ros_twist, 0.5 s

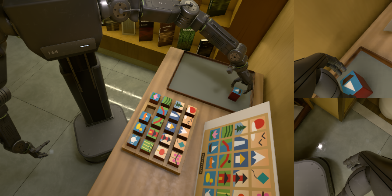R 179 -331 549, -40 68 -61, 43 -45 -78, 81, tips 13 -10 103, 18 89 104, 3 90 105, -11 90 102, -24 88 86. L 404 732 934, 0 0 -100, -82 -58 0, 51, tips 12 -8 105, 20 -71 106, 5 -71 105, -8 -34 56, -18 -33 50. Base. Camera 732 49 1608, -53 26 -81, 38 92 4

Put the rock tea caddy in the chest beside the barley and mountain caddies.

right_twist: {linear: {x: 0.000, y: 0.000, z: 0.000}, angular: {x: 0.00, y: 0.00, z: 0.00}}
right_gripper: {position: 0.081}
right_thumb: {thumb_x: 0.000, thumb_y: 0.000, thumb_z: 0.000}
right_index: {index_x: 0.000, index_y: 0.000, index_z: 0.000}
right_middle: {middle_x: 0.000, middle_y: 0.000, middle_z: 0.000}
right_ring: {ring_x: 0.000, ring_y: 0.000, ring_z: 0.000}
right_little: {little_x: 0.000, little_y: 0.000, little_z: 0.000}
left_twist: {linear: {x: 0.000, y: 0.000, z: -0.029}, angular: {x: 0.00, y: 0.00, z: 0.00}}
left_gripper: {position: 0.051}
left_thumb: {thumb_x: 0.000, thumb_y: 0.000, thumb_z: 0.000}
left_index: {index_x: 0.000, index_y: 0.000, index_z: 0.000}
left_middle: {middle_x: 0.000, middle_y: 0.000, middle_z: 0.000}
left_ring: {ring_x: 0.000, ring_y: 0.000, ring_z: 0.000}
left_little: {little_x: 0.000, little_y: 0.000, little_z: 0.000}
cmd_vel: {linear: {x: 0.000, y: 0.000}, angular: {z: 0.000}}
